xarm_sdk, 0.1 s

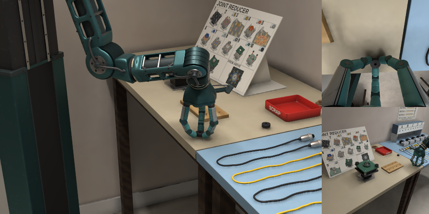R 414 112 869, 0 0 -100, 30 -95 0, 20, tips 0 -19 152, 16 9 152, -16 9 152. Base. Camera 953 -1066 1477, -46 81 -38, 88 48 -3
arm.set_servo_cartesian([413.6, 112.4, 869.2, 179.8, -0.2, 17.3])
arm.set_gripper_position(115)
arm.move_thumb(0.0, -18.9, 152.1)
arm.move_index(15.6, 9.0, 152.5)
arm.move_middle(-15.6, 9.0, 151.8)
base.move(0.0, 0.0, 0.0)

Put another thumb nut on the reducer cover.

arm.set_servo_cartesian([404.8, 122.0, 885.1, 179.8, -0.2, 19.8])
arm.set_gripper_position(32)
arm.move_thumb(0.0, -10.9, 148.7)
arm.move_index(5.0, 2.2, 146.9)
arm.move_middle(-5.4, 3.5, 146.6)
